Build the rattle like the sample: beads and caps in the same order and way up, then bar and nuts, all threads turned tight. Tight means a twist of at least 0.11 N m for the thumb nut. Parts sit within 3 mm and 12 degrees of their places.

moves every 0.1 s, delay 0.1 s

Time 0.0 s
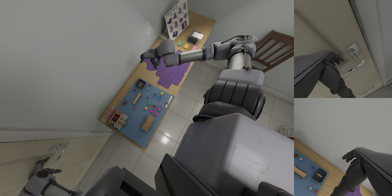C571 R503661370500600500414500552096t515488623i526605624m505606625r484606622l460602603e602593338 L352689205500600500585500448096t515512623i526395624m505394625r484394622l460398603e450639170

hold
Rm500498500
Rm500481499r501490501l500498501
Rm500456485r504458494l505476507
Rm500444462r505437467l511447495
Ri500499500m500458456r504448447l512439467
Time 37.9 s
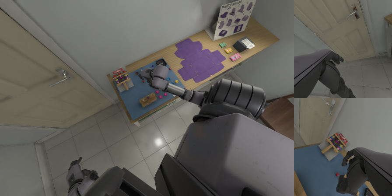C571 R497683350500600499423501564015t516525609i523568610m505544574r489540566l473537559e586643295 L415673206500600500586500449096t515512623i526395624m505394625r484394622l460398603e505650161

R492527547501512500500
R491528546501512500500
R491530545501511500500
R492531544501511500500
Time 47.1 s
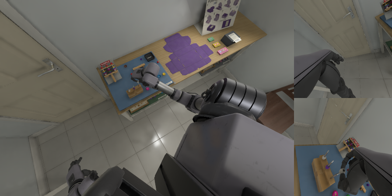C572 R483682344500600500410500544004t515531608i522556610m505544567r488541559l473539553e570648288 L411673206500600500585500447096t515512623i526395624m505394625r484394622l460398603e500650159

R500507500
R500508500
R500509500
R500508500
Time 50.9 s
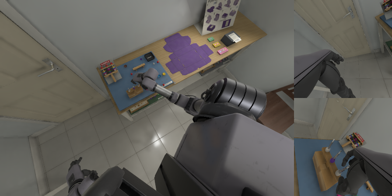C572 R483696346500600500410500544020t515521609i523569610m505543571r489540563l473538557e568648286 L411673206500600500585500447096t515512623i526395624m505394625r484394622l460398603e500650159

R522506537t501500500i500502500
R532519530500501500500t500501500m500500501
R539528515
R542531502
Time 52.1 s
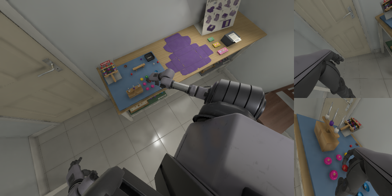C572 R514712354500600500411500545024t516519608i523574609m505543574r489540566l473537559e594637294 L411673206500600500585500447096t515512623i526395624m505394625r484394622l460398603e500650159

hold
hold
hold
R499507498
R498514497
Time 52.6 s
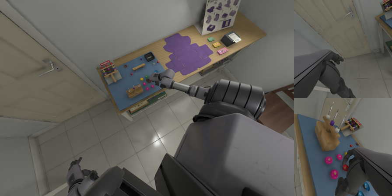C572 R514712354500600500411500545024t516519608i523574609m505543574r489540566l473537559e594637294 L411673206500600500585500447096t515512623i526395624m505394625r484394622l460398603e500650159

R498516497
R499516498
R500514499
R500511500
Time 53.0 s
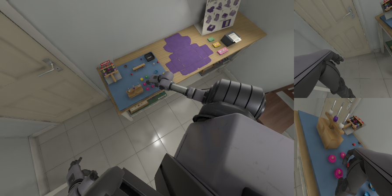C572 R514718353500600500411500545024t516519608i523574609m505543574r489540566l473537559e590640292 L411673206500600500585500447096t515512623i526395624m505394625r484394622l460398603e500650159

R500507500
R500504500
hold
hold
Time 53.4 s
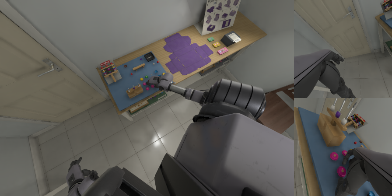C572 R514722353500600500411500545024t516519608i523574609m505543574r489540566l473537559e588641291 L411673206500600500585500447096t515512623i526395624m505394625r484394622l460398603e500650159

hold
Rt500504500i500497500
Rt500505500i500495500
hold
Rt500503500i500495500
Ri500495500
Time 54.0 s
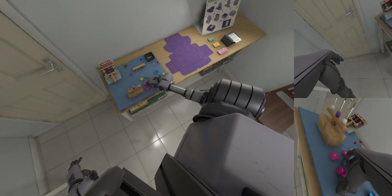C572 R514722353500600500411500545017t516524608i523569609m505543574r489540566l473537559e588641291 L411673206500600500585500447096t515512623i526395624m505394625r484394622l460398603e500650159

Ri500495500
Rt500502500i500495500
Rt500499500i500499500
Rt500501499i500499499m500500498r500500499l500500499
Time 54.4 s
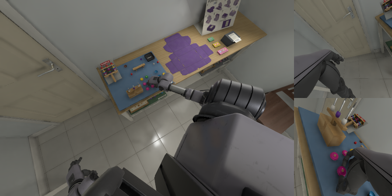C572 R514722353500600500411500545014t516525608i522564610m505543574r489540566l473537559e588641291 L411673206500600500585500447096t515512623i526395624m505394625r484394622l460398603e500650159

Rm500500497r500500497l500500498
R500499500t500503499i500497499m500500497l500500497
R500496500m500500497r500500497
R500492500t500502500m500500497r500501498l500501498
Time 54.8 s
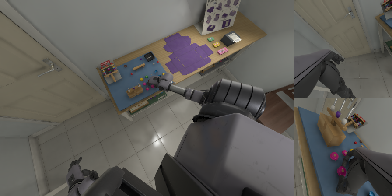C572 R514721353500600500411500545013t515526608i522564609m505543571r489540563l473537557e589641291 L411673206500600500585500447096t515512623i526395624m505394625r484394622l460398603e500650159

R500487500r500501498
R498478500l500501499
R495466499
R489457497500499501500
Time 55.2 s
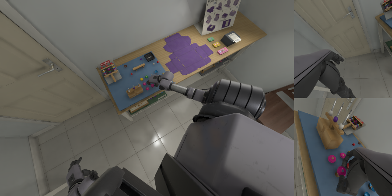C572 R513714353501600500411500545013t515526608i522564610m505543569r488541561l473538555e593638293 L411673206500600500585500447096t515512623i526395624m505394625r484394622l460398603e500650159

R482452494500498501500
R476454492499497500500
R469457490499497500500
R464462488500497500500
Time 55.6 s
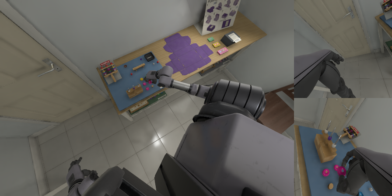C572 R506696351500600500410500543013t515526608i522564610m505543569r488541561l473539555e595635297 L411673206500600500585500447096t515512623i526395624m505394625r484394622l460398603e500650159

R459466486500497500500
R455473485500497500500
R451479484500497500500
R452488484500497500500
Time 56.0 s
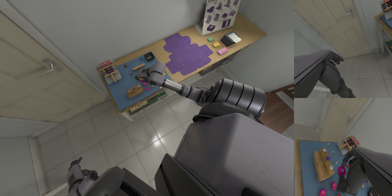C572 R486680345500600500408499539013t515526608i522564610m505543569r488541561l473539555e572646290 L411673206500600500585500447096t515512623i526395624m505394625r484394622l460398603e500650159

R454498485500497500500
R463504487
R475507491
R485507495500500500500
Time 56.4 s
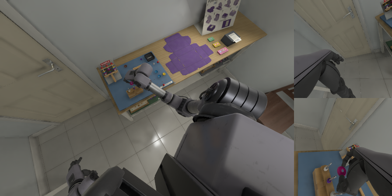C572 R470679339500600500407500536013t515526608i522564610m505543569r488541561l473539555e554650283 L411673206500600500585500447096t515512623i526395624m505394625r484394622l460398603e501650159

R492505498
R496503499
hold
hold
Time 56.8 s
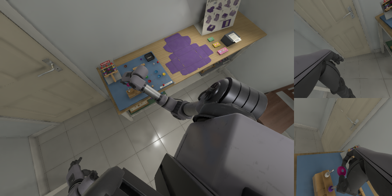C572 R465682338500600500407500536013t515526608i522564610m505543569r488541561l473539555e548650280 L411673206500600500585500447096t515512623i526395624m505394625r484394622l460398603e500650159

hold
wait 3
R499501494
R497503489
R497504488
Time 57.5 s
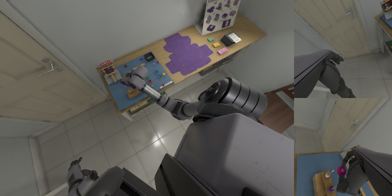C572 R465682336500600500407500536013t515526608i522564610m505543569r488541561l473539555e547651277 L411673206500600500585500447096t515512623i526395624m505394625r484394622l460398603e500650159

R498504491
R499505495
R499507498
R499508499
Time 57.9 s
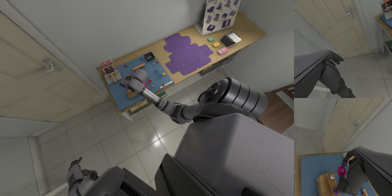C572 R464684333500600500407500536013t515526608i522564610m505543569r488541561l473539555e546651274 L411673206500600500585500447096t515512623i526395624m505394625r484394622l460398603e500650159

R500508500
R500509500
R500509500
R500509500
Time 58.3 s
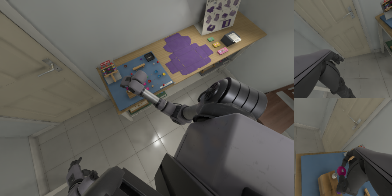C572 R464687333500600500407500536013t515526608i522564610m505543569r488541561l473539555e547651273 L411673206500600500585500447096t515512623i526395624m505394625r484394622l460398603e500650159

R500507500
R500504500
R501502500
hold
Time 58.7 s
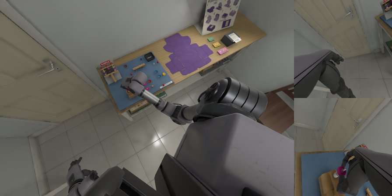C572 R464690333500600500407500536013t515526608i522564610m505543569r488541561l473539555e547651273 L411673206500600500585500447096t515512623i526395624m505394625r484394622l460398603e500650159

hold
hold
R500509500
R500517500
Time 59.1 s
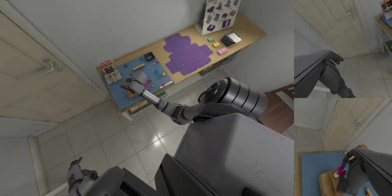C572 R464691333500600500407500536013t515526608i522564610m505543569r488541561l473539555e547651273 L411673206500600500585500447096t515512623i526395624m505394625r484394622l460398603e500650159

R500517499
R500511500
R500506500
hold
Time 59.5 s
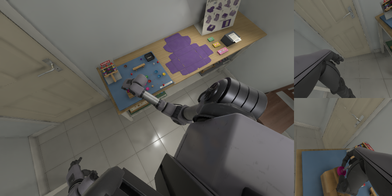C572 R464697333500600500407500536013t515526608i522564610m505543569r488541561l473539555e548651273 L411673206500600500585500447096t515512623i526395624m505394625r484394622l460398603e500650159

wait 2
Ri500499500
Rt499500500i500499500
Rt500499500i500501500
hold
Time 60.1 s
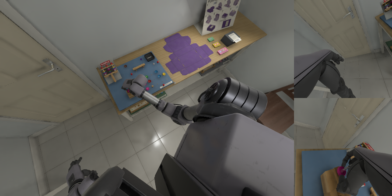C572 R464697333500600500407500536013t515526608i522564610m505543569r488541561l473539555e548651273 L411673206500600500585500447096t515512623i526395624m505394625r484394622l460398603e500650159

Rt500498500i500501500
Rt500498500i500502500
Rt500495500i500505500
Rt501494501i501508500m500500503r500499503l500499502
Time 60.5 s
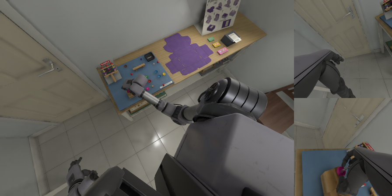C572 R464697333500600500407500536016t515524608i523566610m505543569r488541561l473539555e548651273 L411673206500600500585500447096t515512623i526395624m505394625r484394622l460398603e500650159

Rt501496500m500500504r500499504l500499503
Rt500499500m500500504r500499504l500499503
Rm500500503l500500502
Rr500500502
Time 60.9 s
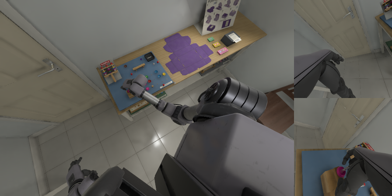C572 R464697333500600500407500536025t516519609i523574610m505543573r489540565l473537558e548651273 L411673206500600500585500447096t515512623i526395624m505394625r484394622l460398603e500650159

Rr500500501l500500501
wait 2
R500499500
R500498500
R500496500
R500492500
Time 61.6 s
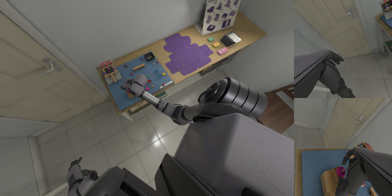C572 R464697333500600500407500536024t515519608i523574610m505543574r489540566l473537559e548651273 L411673206500600500585500447096t515512623i526395624m505394625r484394622l460398603e500650159

R500487500
R501479502
R503468505
R509464513500501500500
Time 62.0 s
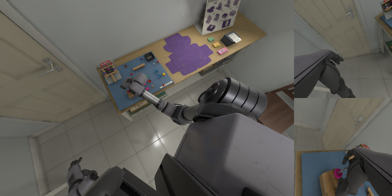C572 R464691333500600500407500536024t515519608i523574610m505543574r489540566l473537559e548651273 L411673206500600500585500447096t515512623i526395624m505394625r484394622l460398603e500650159

R518468523500503500500
R525482532499504499500
R529500537499505499500
R530515539500505500500
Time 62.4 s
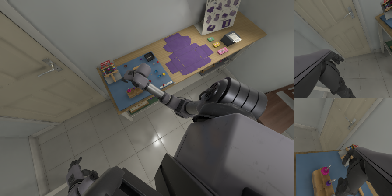C572 R471679342500600500408500539024t515519608i523574610m505543574r489540566l473537559e555650285 L411673206500600500585500447096t515512623i526395624m505394625r484394622l460398603e500650159

R530524537500504500500
R528528535500504500500
R526531534500504501500
R526534532501504501500
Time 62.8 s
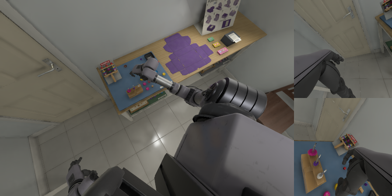C572 R484687358501600500411501545024t515519608i523574610m505543574r489540566l473537559e570644299 L411673206500600500585500447096t515512623i526395624m505394625r484394622l460398603e500650159

R525535531501505500500
R523534529500504500500
R520533527500504500500
R516526521501503500500
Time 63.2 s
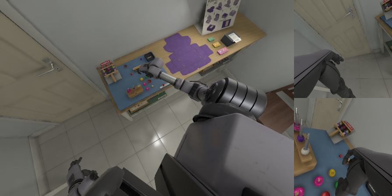C572 R496704373500600499414500551024t515519608i523574610m505543574r489540566l473537559e574640306 L411673206500600500585500447096t515512623i526395624m505394625r484394622l460398603e500650159

R511519514
R507512509
R504506505
R502503502
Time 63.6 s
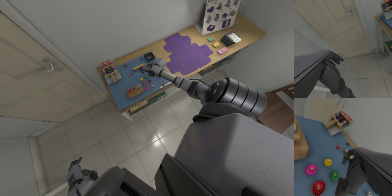C572 R501711378500600500415500553024t515519608i523574610m505543574r489540566l473537559e572640307 L411673206500600500585500447096t515512623i526395624m505394625r484394622l460398603e500650159

hold
R500501500
hold
hold
hold
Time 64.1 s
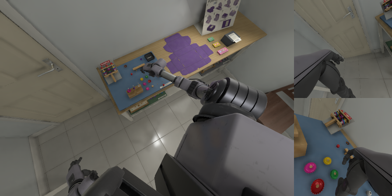C572 R501712379500600500415500553024t515519608i523574610m505543574r489540566l473537559e572640307 L411673206500600500585500447096t515512623i526395624m505394625r484394622l460398603e500650159

R499507498
R498514497
R498517496
R499516497
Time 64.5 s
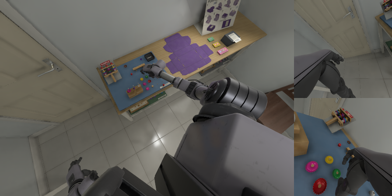C572 R501716378500600500415500553024t515519608i523574610m505543574r489540566l473537559e570641306 L411673206500600500585500447096t515512623i526395624m505394625r484394622l460398603e500650159

R500514499
R500511500
R499507500
R500504500
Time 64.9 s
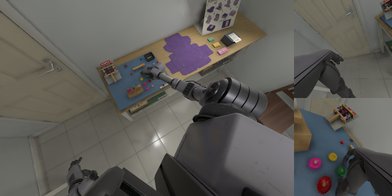C572 R500722377500600500415500553024t515519608i523574610m505543574r489540566l473537559e566642305 L411673206500600500585500447096t515512623i526395624m505394625r484394622l460398603e500650159

hold
hold
hold
Rt500504500i499496500
Rt500505500i499495500
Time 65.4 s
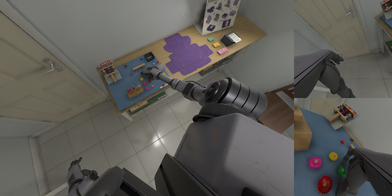C572 R501722377500600500415500553024t515519608i523574610m505543574r489540566l473537559e566642305 L411673206500600500585500447096t515512623i526395624m505394625r484394622l460398603e500650159

Rt500505500i499495500
Ri499495500
Ri499495500
Rt500501500i499494500
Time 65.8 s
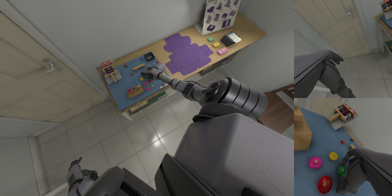C572 R501722377500600500415500553015t515525609i523567610m505543574r489540566l473537559e566642305 L411673206500600500585500447096t515512623i526395624m505394625r484394622l460398603e500650159

Ri500499500
Rt501500499i500498498m500500499r500500499
R500499500m500500497r500500497l500500498
R500497500t501503499i500496499
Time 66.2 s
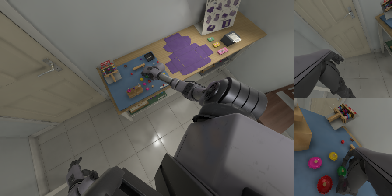C572 R501722377500600500415500553015t516524608i522565610m505543574r489540565l473537559e566642305 L411673206500600500585500447096t515512623i526395624m505394625r484394622l460398603e500650159

R500492500m500500497r500500497l500500497
R499487500t500503500m500500497r500501498
R496479495r500501498l500501498
R491469487
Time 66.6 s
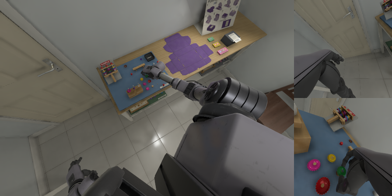C572 R500718377500600500415500553014t516525609i522564610m505543569r489541562l473537556e568642306 L411673206500600500585500447096t515512623i526395624m505394625r484394622l460398603e500650159

R487463480500499500500t500502499
R483459474500498500500
R480459470499497500500
R478461469499497500500
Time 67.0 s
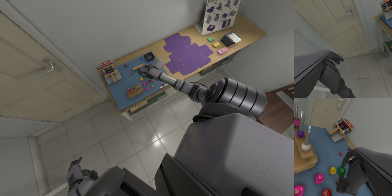C572 R494701368500600501414500551013t515525608i522564610m505543569r488541561l473538555e574642302 L411673206500600500585500447096t515512623i526395624m505394625r484394622l460398603e500650159

R477463467499497500500
R476465465500497500500
R477470466500497500500
R477474467499497500500
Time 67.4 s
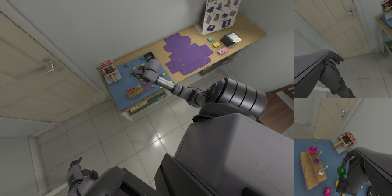C572 R483684352500600501412500547013t515526608i522564610m505543569r488541561l473538555e569646293 L411673206500600500585500447096t515512623i526395624m505394625r484394622l460398603e500650159

R480483472499498500500
R486495480
R492503489
R497506496
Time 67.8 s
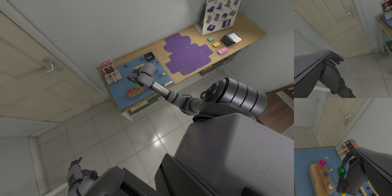C572 R476680343500600500411500546013t515526608i522564610m505543569r488541561l473538555e560650284 L411673206500600500585500447096t515512623i526395624m505394625r484394622l460398603e500650159

R499505499
hold
hold
hold
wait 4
